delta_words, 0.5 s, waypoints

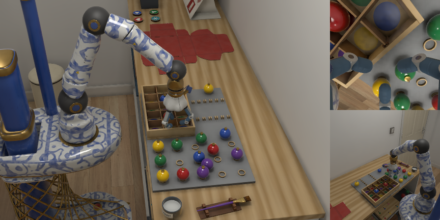R 37 1095 1275, -1 100 1, 38 1 -93, 38, tips 0 -27 133, 23 14 133, -24 14 133. Base. Camera 1191, 0 63 78, 100 0 0

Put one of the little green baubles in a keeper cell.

R right 10 down 5 near 61 tipnear 1 close 1t500500500i500500500m500500500 B500500500
